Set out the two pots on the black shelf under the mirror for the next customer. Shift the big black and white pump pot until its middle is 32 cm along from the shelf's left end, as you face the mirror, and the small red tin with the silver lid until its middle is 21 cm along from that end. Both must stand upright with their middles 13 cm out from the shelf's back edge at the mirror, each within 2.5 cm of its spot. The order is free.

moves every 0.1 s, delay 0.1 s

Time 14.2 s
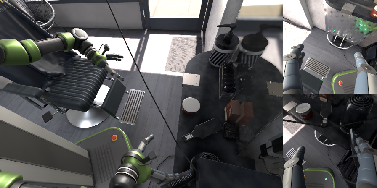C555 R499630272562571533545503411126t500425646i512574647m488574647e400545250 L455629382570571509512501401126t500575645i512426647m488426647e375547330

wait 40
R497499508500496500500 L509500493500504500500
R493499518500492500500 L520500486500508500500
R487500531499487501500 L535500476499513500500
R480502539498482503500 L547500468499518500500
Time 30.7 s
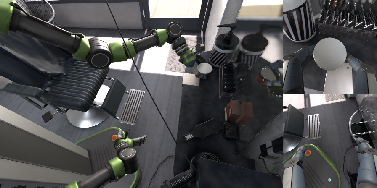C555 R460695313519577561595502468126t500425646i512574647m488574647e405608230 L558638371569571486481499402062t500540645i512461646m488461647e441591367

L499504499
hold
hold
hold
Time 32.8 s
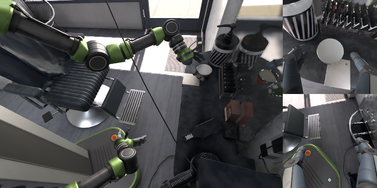C555 R460695313519577561595502468126t500425646i512574647m488574647e405608230 L555635372570570487482500402111t500564646i512436647m488436647e438594367

L503462520501486488500m500498500
L513471522500483486500
L519477522500482485500
L522480522500482484500
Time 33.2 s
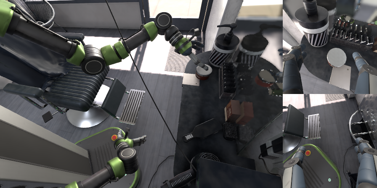C555 R459695313519577561595502468126t500425646i512574647m488574647e405608230 L556620379580560500498502400123t500570646i512431647m488431647e432598366

L522483521501482484500
L519486519501484486500
L515489515501487489500
L509492509501492493500
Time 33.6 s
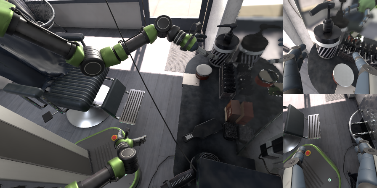C555 R460695313519577561595502468126t500425646i512574647m488574647e406608230 L562615386587548515516501401123t500570646i512431647m488431647e431599365

hold
hold
hold
hold
L511505503
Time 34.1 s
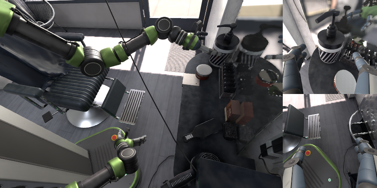C555 R460695313519577561595502468126t500425646i512574647m488574647e405608230 L565613388588542521523500403123t500570646i512431647m488431647e431599364

L523510506499500499500
L535516509
L541518510
L537517509
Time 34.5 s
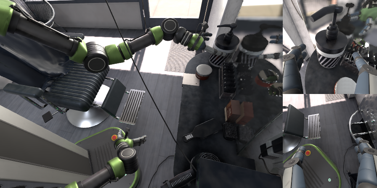C555 R460695313519577561595502468126t500425646i512574647m488574647e405608230 L573617390588542521523499403123t500570646i512431647m488431647e437595366

L529513507
L519508504
L511504502
L505502501
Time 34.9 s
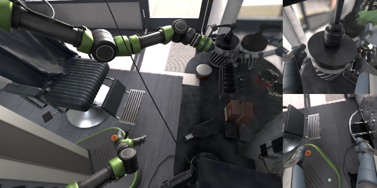C555 R460695313519577561595502468126t500425646i512574647m488574647e405608230 L583622392589542521523499403123t500570646i512431647m488431647e448585370

hold
hold
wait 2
Lt500492500i500508500m500507500
Lt500489500i500512500m500511500
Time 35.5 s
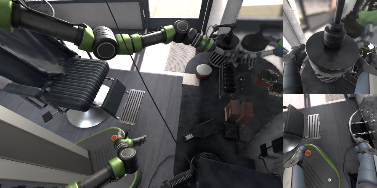C555 R459695313519577561595502468126t500425646i512574647m488574647e405608230 L584622393588542521523499403123t500570646i512431647m488431647e450583370

Lt500489500i500511500m500510500
Lt500489499i500511499m500510499
Lt500502500i500504500m500510499
Li500505500m500503499
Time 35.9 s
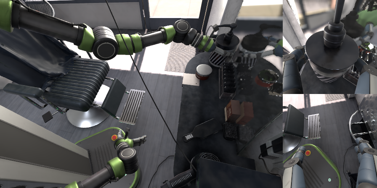C555 R460695313519577561595502468126t500425646i512574647m488574647e405608230 L584622392588542521523499403098t500559646i512445647m488443647e450583370

Lt500488501i500507501m500504501
Lt500475500i500515500m500513501
Lt500467498i500522499m500521500
Lt500471498i500524499m500523500
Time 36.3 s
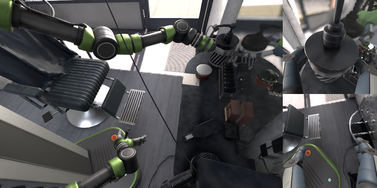C555 R460695313519577561595502468126t500425646i512574647m488574647e405608230 L584622393588542521523499403094t500557646i512447647m488445647e450583370

Lt500471498i500526499m500524500
hold
L499498500
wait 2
L497492501
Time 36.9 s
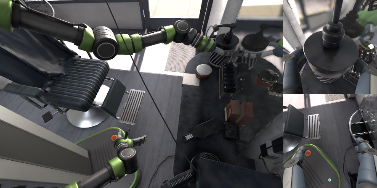C555 R460695313519577561595502468126t500425646i512574647m488574647e405608230 L584622392588542521523500403093t500556645i512447647m488446647e450583370

L493485503
L486475509
R499499499 L481468514
L482473512
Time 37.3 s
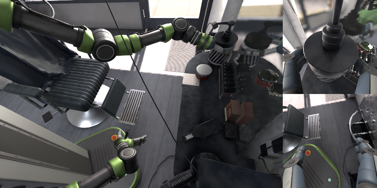C555 R460695313519577561595502468126t500425646i512574647m488574647e405608230 L582619394588542521523499403093t500556645i512447647m488446647e448585370

L489482507
hold
hold
hold
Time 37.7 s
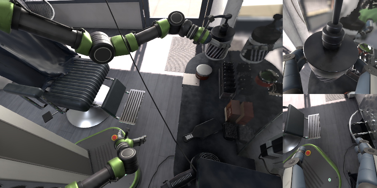C555 R459695313519577561595502468126t500425646i512574647m488574647e405608230 L578614397588542521523499403093t500556645i512447647m488445647e444588371

hold
L489492499500503500500
L479487497500505500500
L468482491500508500500
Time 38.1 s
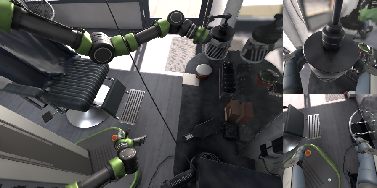C555 R460695313519577561595502468126t500425646i512574647m488574647e405608230 L578613397589542520522499403093t500556645i512447647m488445647e444588371

L462478481500510500500
L460478466500512500500
L462479453500513500500
L467484443500514500500
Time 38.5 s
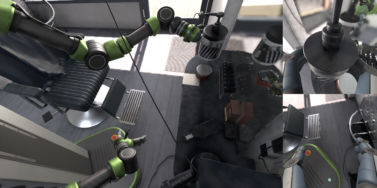C555 R460695313519577561595502468126t500425646i512574647m488574647e405608230 L566607390590542509510499401093t500556645i512447647m488445647e436595369

L472488437500514499500
L477494434500513499500
L480499432500513500500
L483506432500512500500
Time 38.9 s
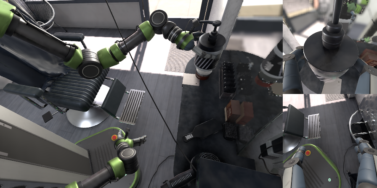C555 R460695313519577561595502468126t500425646i512574647m488574647e405608230 L557604369591542496495500400093t500556645i512447647m488445647e428601363

L484513435500512500500
L487523446500511500500
L489530460500509500500
L493533476500506500500
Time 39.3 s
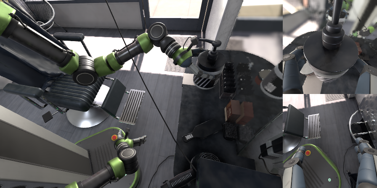C555 R460695313519577561595502468126t500425646i512574647m488574647e405608230 L552610349589542484482500402093t500556645i512447647m488446647e423604357

L495532487500504500500
L497525495
L498518498
L498512499
